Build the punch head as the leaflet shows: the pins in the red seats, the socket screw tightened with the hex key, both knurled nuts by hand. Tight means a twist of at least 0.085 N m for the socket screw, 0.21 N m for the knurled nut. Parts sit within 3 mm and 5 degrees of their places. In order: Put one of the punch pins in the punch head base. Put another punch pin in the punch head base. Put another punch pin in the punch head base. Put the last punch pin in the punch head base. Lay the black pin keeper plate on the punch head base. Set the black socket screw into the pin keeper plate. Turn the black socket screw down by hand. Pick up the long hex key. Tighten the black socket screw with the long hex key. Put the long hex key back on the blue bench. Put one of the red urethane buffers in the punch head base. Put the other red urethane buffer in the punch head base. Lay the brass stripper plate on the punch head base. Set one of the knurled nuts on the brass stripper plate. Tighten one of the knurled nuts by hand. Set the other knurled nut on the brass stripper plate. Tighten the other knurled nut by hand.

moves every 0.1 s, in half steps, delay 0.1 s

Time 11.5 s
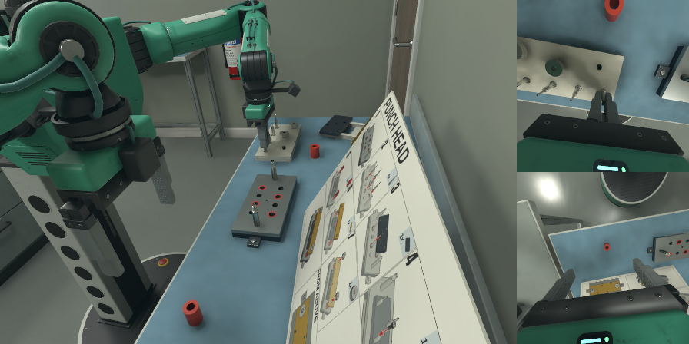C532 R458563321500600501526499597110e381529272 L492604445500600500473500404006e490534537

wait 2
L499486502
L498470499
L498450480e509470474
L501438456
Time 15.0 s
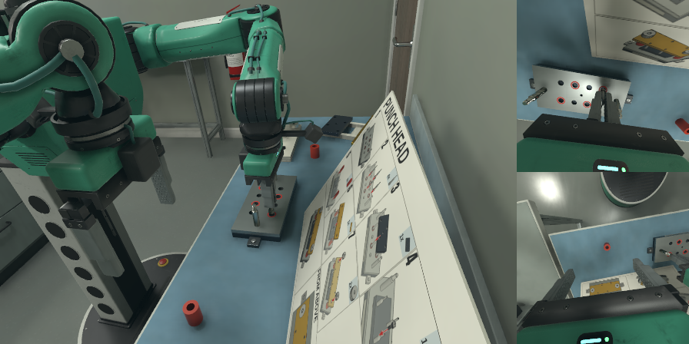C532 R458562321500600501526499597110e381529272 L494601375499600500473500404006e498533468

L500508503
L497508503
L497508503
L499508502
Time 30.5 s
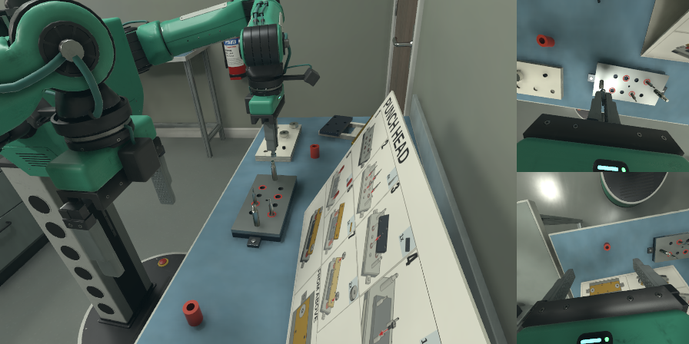C532 R458562321500600501526499597110e381530272 L498586403499600500473500404006e500525499

L500558432
L501560462
L500546487e501526480
L498528499e501512490
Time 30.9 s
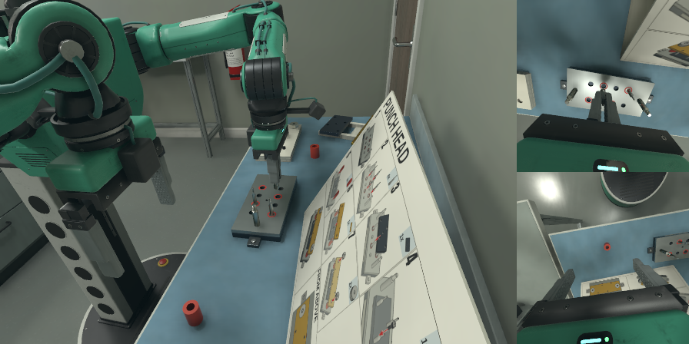C532 R458563321500600501526499597110e381530272 L498597390499600500473500404006e500532484

L497514503
L497508503
hold
hold
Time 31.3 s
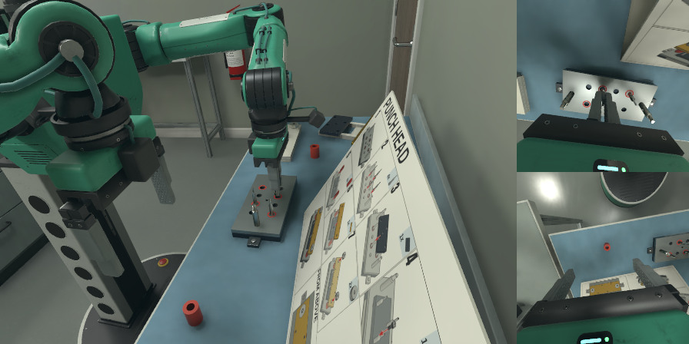C532 R458562321500600501526499597110e381529272 L497601390499600500473499404006e500533483

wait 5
L499500504
L500502506
L500504503
L500506503
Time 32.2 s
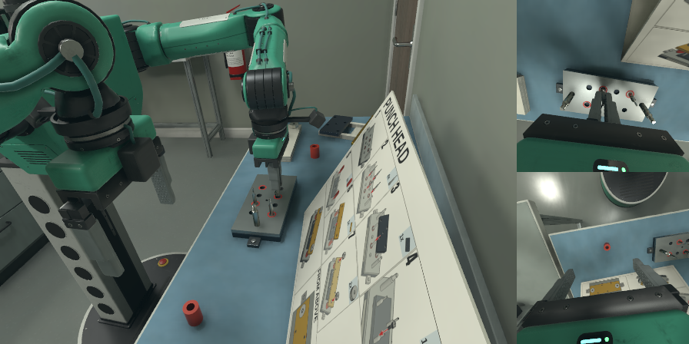C532 R458562321500600501526499597110e381529272 L498601390499600500473499404006e500534483

L499508502
L497508503
L497508503
L500510503
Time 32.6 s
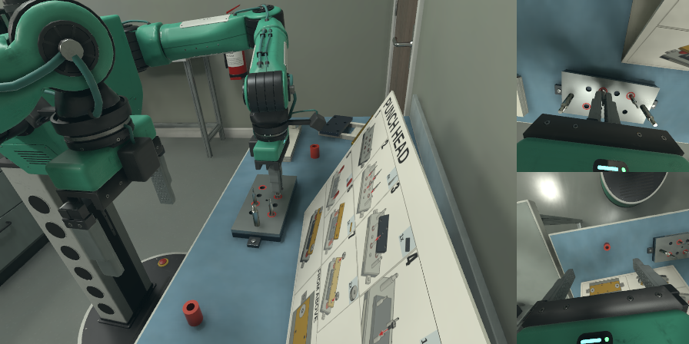C532 R458562321500600501526499597110e381529272 L498603390499600499473499404006e500535483

L500506503
hold
hold
L497500503500500500512
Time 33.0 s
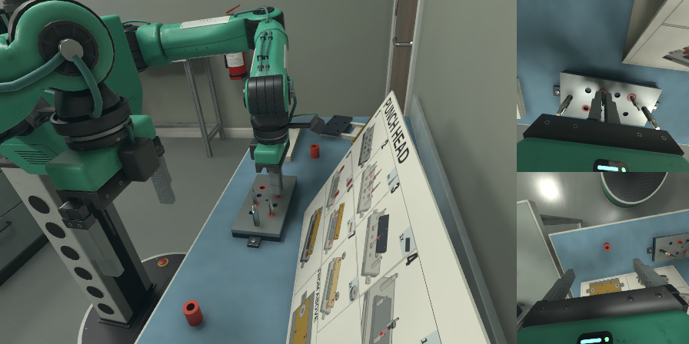C532 R458562321500600501526499597110e381529272 L498604390499600499473499404006e500536483

hold
hold
L500498503
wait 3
L499476502
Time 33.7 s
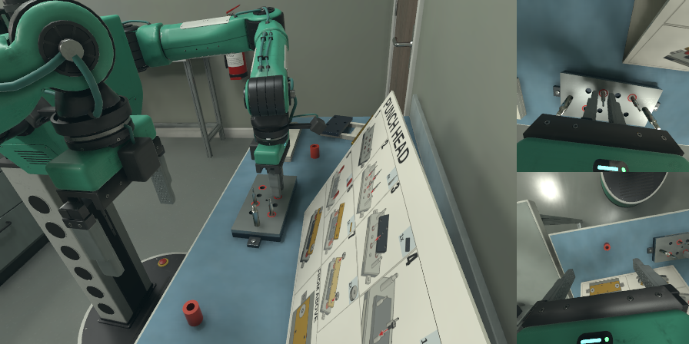C532 R458562321500600501526499597110e381529272 L498605390499600499473499404018e500536483

L497452503
L498422514
L498408533500500500504e498450530
L501412561e496448560
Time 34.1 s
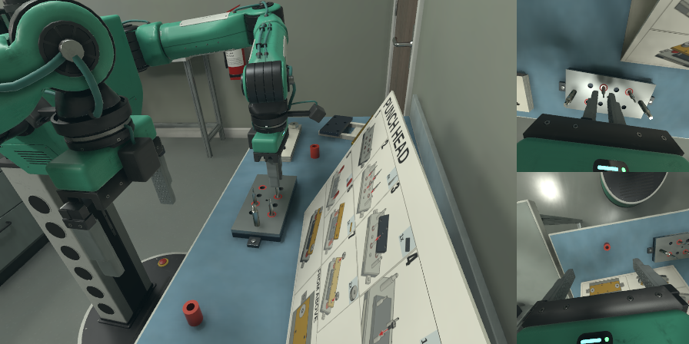C532 R458562321500600501526499597110e381529272 L498598390499600499473499404018e500532485

L501432588
L501456606
L502472615
L502486618
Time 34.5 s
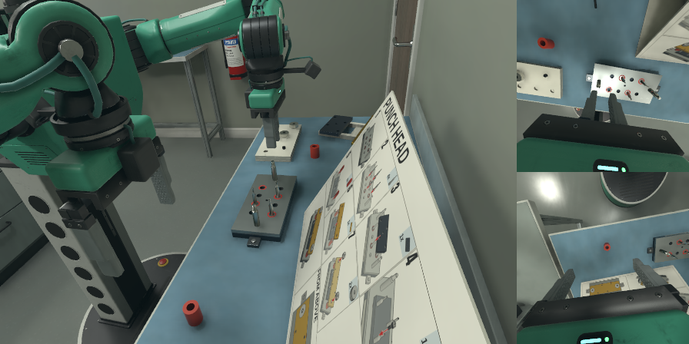C532 R458562321500600501526499597110e381529272 L499582404500600499473499404022e499523501

L502494618e473502611
L501504619e466504610
L501508619
L502514618
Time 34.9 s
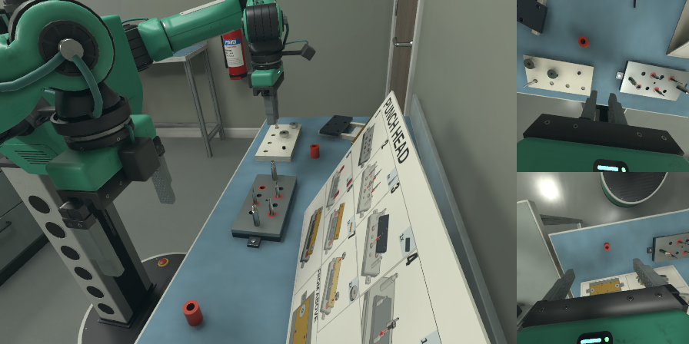C532 R458562321500600501526499597110e381529272 L500579428500600499473499404022e494523525

L501518616
L501522616
L500526613e435516594
L500530611
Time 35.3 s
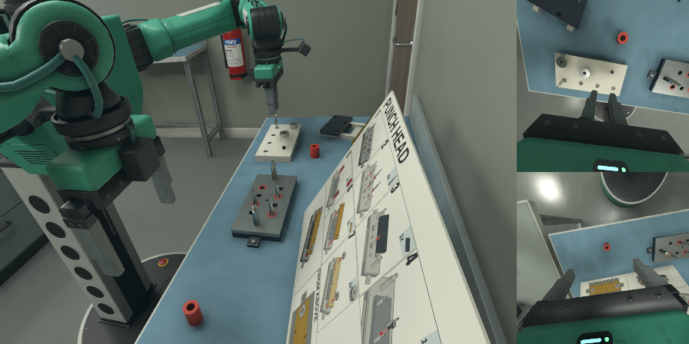C532 R458562321500600501526499597110e381529272 L501583456500600499473499404022e483528548

L501532603
L501534585
L501532561
L500524534
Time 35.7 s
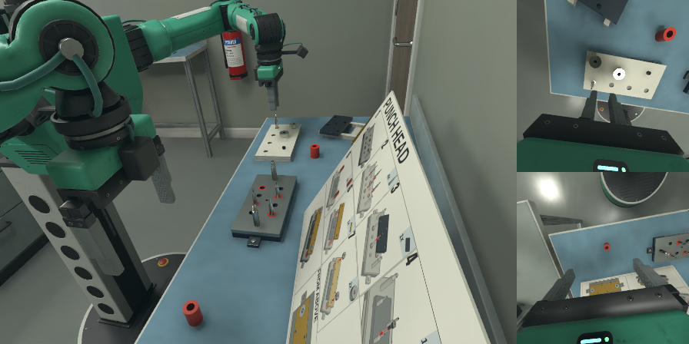C532 R458562321500600501526499597110e381529272 L502590477500600499473499404022e469532565

L498514514
L497508503
L499504502
hold
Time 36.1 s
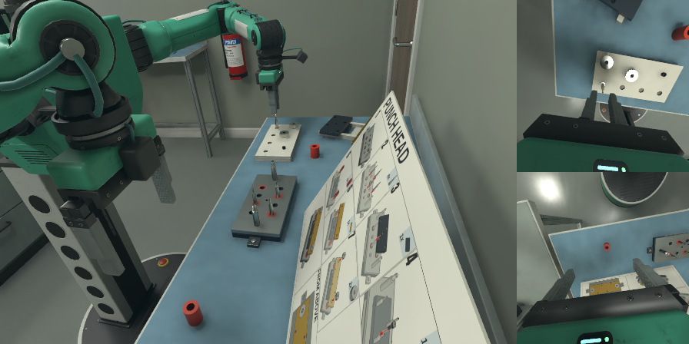C532 R458562321500600501526499597110e381529272 L502594482500600500473500404022e466534568

L499500502498500499500
L497498500
hold
hold
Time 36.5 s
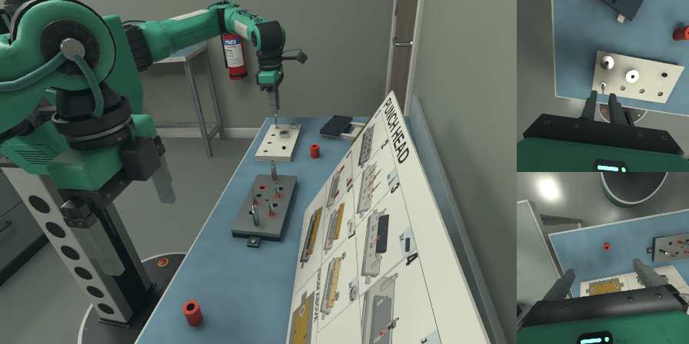C532 R458562321500600501526499597110e381529272 L502595482500600499473499404022e466534568

hold
L498500499
L500500497
hold
hold
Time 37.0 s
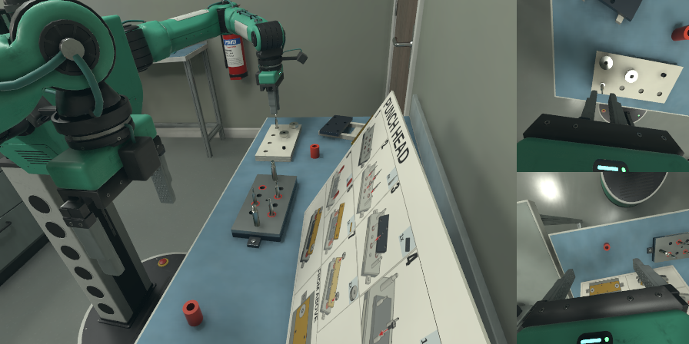C532 R458562321500600501526499597110e381529272 L502595481500600499473499404022e466534568

L497498500
hold
L496506502
L497518503503500500500
L497530503
L499538502
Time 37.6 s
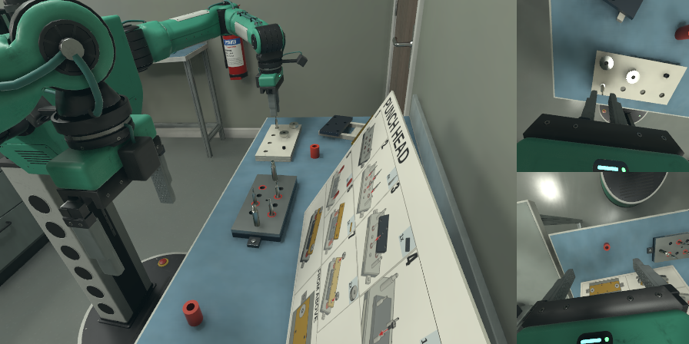C532 R458562321500600501526499597110e381529272 L502597482500600500473500404022e466535568

L499536502
L499524502e504502495
L497512500
L497504500
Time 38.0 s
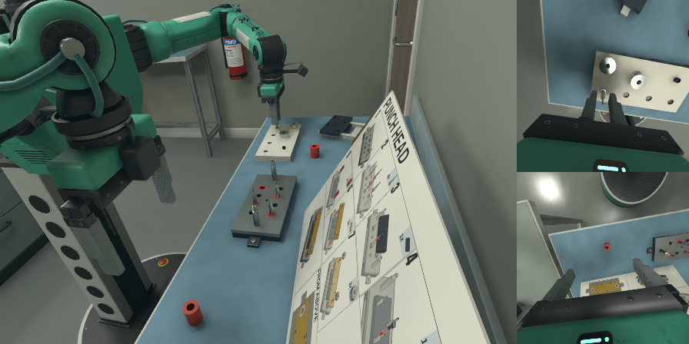C532 R458562321500600501526499597110e381529272 L502604482500600501473501404022e467537567

hold
hold
L499498502500500500478
hold
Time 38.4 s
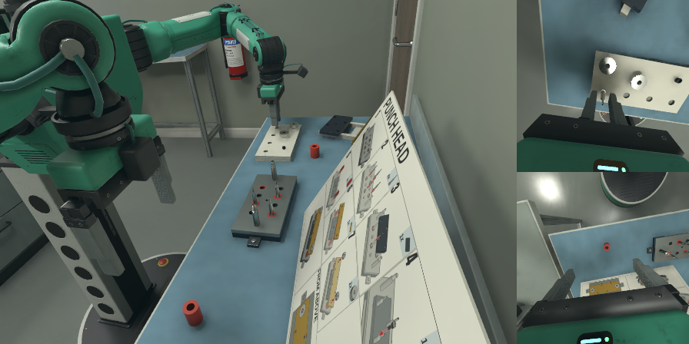C532 R458562321500600501526499597110e381529272 L502604482500600501473501404022e467537567

hold
hold
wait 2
L497484500
L498470496
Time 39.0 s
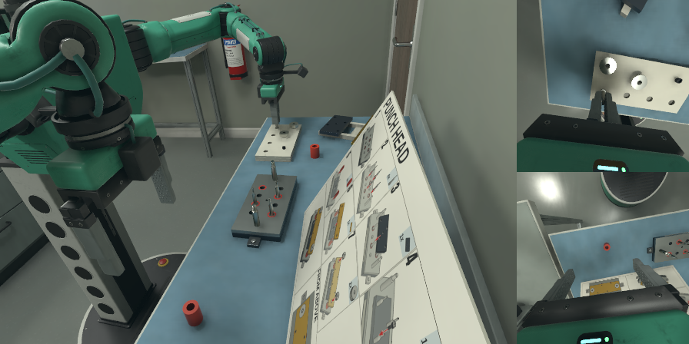C532 R458562321500600501526499597110e381529272 L502604482500600501473501404006e467537567

L495456475
L490448450
L487452420
L485464400e568478429
